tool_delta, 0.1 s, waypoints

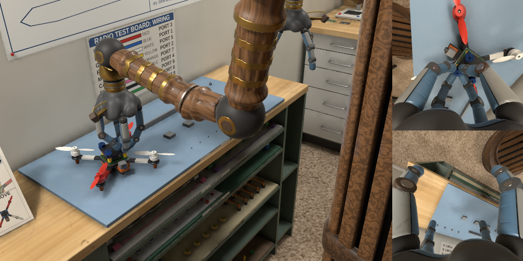R 324 537 1479, 0 100 0, -83 0 -55, 195, tips 0 -110 179, 109 0 179, 0 109 179, -109 0 179. L -239 645 1075, 0 100 0, -93 0 -37, 15, tips 0 17 179, 18 0 179, 0 -18 179, -17 0 178. Base. Camera 1598, -2 49 87, 100 3 0

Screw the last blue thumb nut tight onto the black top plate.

R500500500 L500500500500499570485t500491496i487500494m500513493r510501495 B500500500
